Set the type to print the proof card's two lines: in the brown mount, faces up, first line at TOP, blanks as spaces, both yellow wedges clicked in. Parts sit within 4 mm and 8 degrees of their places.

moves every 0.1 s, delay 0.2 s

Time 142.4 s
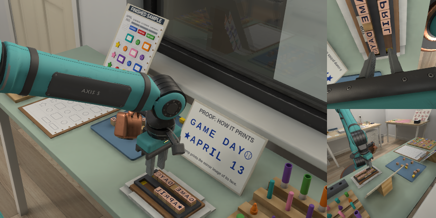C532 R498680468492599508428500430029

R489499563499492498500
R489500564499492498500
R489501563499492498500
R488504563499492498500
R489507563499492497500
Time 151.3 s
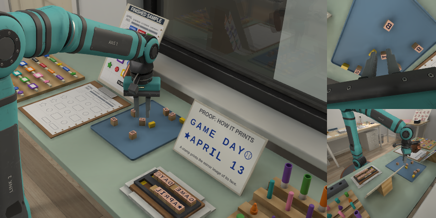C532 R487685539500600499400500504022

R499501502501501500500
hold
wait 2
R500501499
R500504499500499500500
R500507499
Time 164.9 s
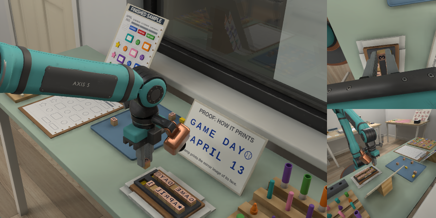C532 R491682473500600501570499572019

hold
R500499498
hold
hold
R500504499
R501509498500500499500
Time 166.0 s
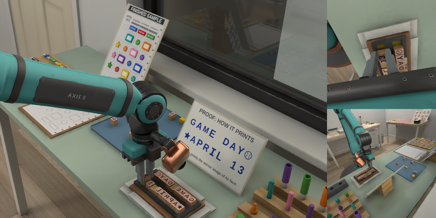C532 R492687466500600500575500566019

hold
hold
hold
R499499499500500500510
R500499499500500500509
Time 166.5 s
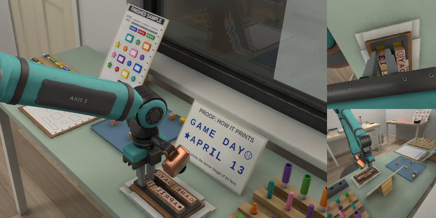C532 R492690465500600500575500566019

hold
R500493499
R499487500
R500483505500497500500
R503483511500493500500
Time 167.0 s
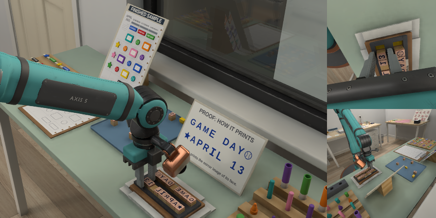C532 R492690465500600500575500566028

R506478521500487500500
R508472530500482500500
R510466543500476500500
R511467553500471500500
R512476563500468500500
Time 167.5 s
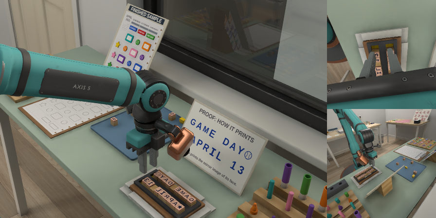C532 R494681472500600500565500576028

R512487568501468501500
R513495571501468501500
R514499572501468500500
R516500572501467500500
R519500571501468500500
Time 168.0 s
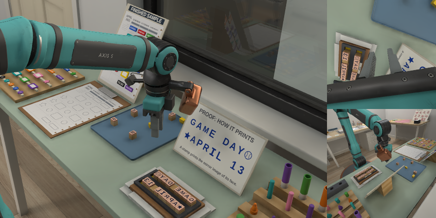C532 R500672499500600499524501597028

R525499569501468500500
R529501566501468500500
R533510560501468500500
R532521551501468500500
R524533534501472500500
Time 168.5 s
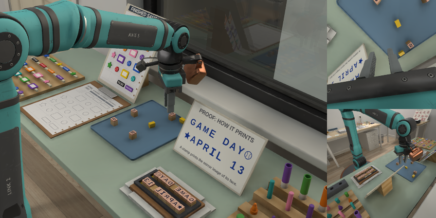C532 R508672528500600499478501598028

R514538517501477500500
R505533505501484500500
R502522501501489500500
R501511500
hold
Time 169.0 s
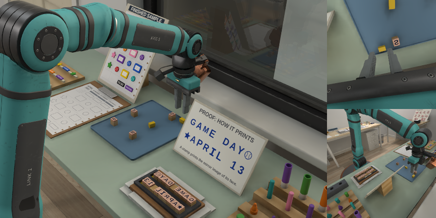C532 R519685546500600500437500578028

hold
hold
R499504500500501499500
R498510500500502499500
R498515500
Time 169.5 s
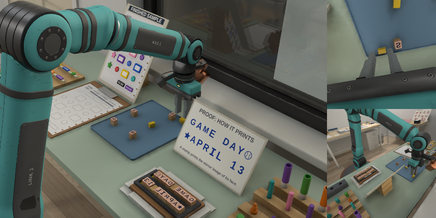C532 R519688546500600500433499575028

R499516499
R500511499
hold
hold
R499499499500500500472
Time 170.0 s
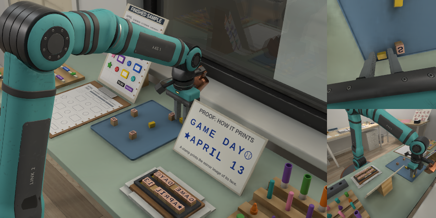C532 R519694546501600500435500576028

hold
hold
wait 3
R499492500
R499486500
R499478500
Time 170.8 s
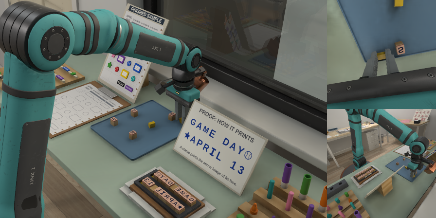C532 R519695546500600500435500576019

R499475499
R499474499500504500500
R499475498500508500500
R496469495500515500500
R491463490500521500500
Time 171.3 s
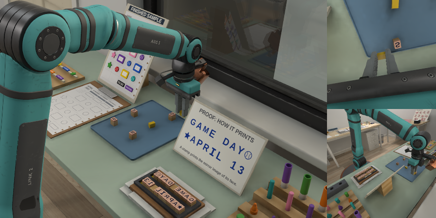C532 R519686546501600500436500576019

R480465474500527500500
R470475457500532500500
R466488442500535500500
R469494435500537500500
R475499432499537500500
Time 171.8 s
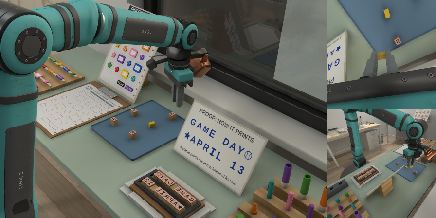C532 R513673538500600500465500594019

R481499430499537501500
R485500428499536501500
R487501427499536500500
R488508429499536500500
R488517433499536500500
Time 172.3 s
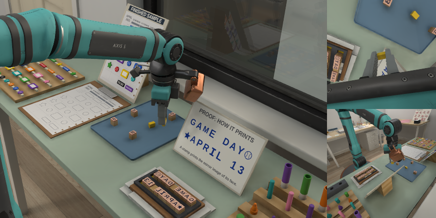C532 R502672508500600501522499598019

R490525445499532500500
R491527457499526500500
R494522472499518499500
R495515482499512500500
R497507490
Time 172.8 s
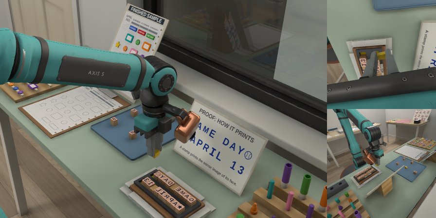C532 R497680480500600500568500574019

R499502496500502500500
hold
hold
hold
R500504498
R501510497
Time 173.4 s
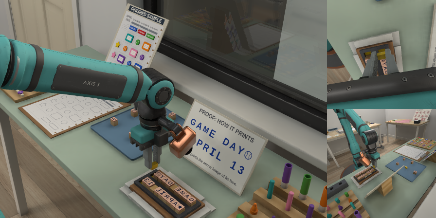C532 R496684476500600500575500566019

R501513498
R500511499
R500508499
R500507499
R500508499
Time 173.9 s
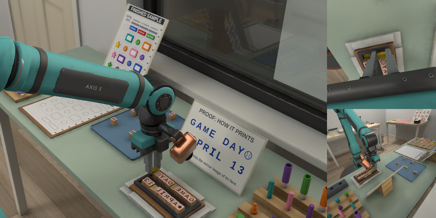C532 R497688475500600500575500566019

R499508499
R499509499
R499510500
R499511500
hold
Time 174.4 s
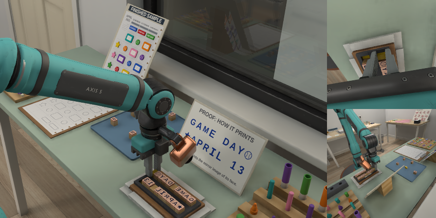C532 R497691475501600500575500566019

hold
hold
R499504499
R499500499
R499497499
R499495499
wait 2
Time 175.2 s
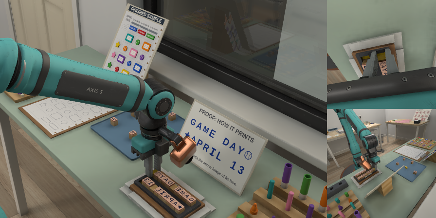C532 R497691475500600500575500566019

hold
R500500500500500499510
R500501500500500499509
hold
hold
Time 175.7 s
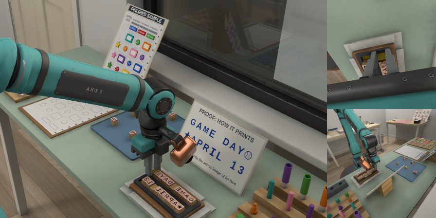C532 R497690475500600500575500566019

R499494499
R499487500
R499480505499501500500
R498478513
R496479526499502499500
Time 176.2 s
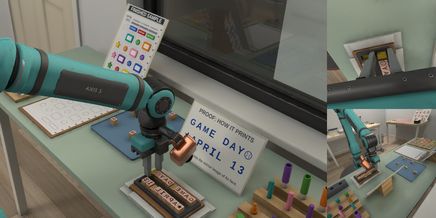C532 R497689475501600500575499566028

R494482536499503499500
R491486548498504498500
R488490556497504498500
R486494562497505498500
R485497563497505498500
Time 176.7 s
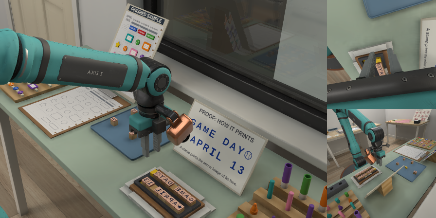C532 R495681485502600498577500564028

R487501563498505498500
R490504563498505498500
R497507564498505498500
R503510563498505498500
R508514555498504499500
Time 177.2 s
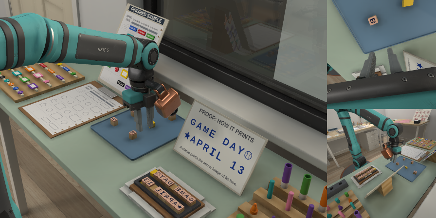C532 R490680516506600492582500557028

R511515544498503499500
R510514529
R508511518500502499500
R504506508
hold
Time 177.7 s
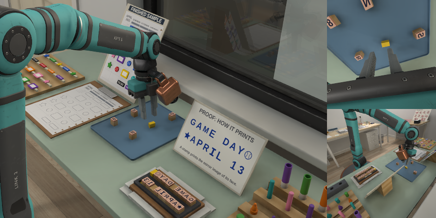C532 R493686539507599488585500552028

hold
hold
R500504499500499500500
R500510500
R500515500
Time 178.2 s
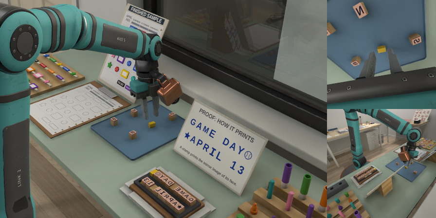C532 R494688541508599488586500551028

R499516500500499500500
R499511499
hold
R500500499
R500499499500500500472
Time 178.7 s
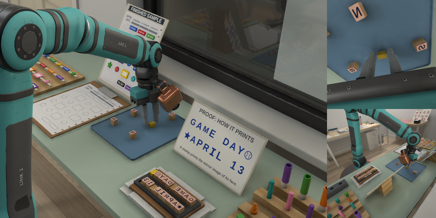C532 R494694541508599488585500553028

hold
hold
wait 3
R500493500
R500486500
R500478499
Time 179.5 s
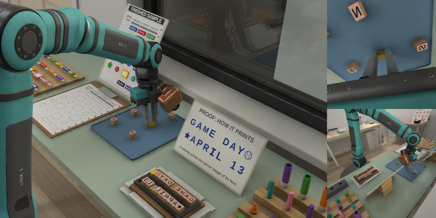C532 R494694541508599488585500553019

R499475498
R499475492
R498478484500499500500
R498481472500498500500
R497485460500497500500
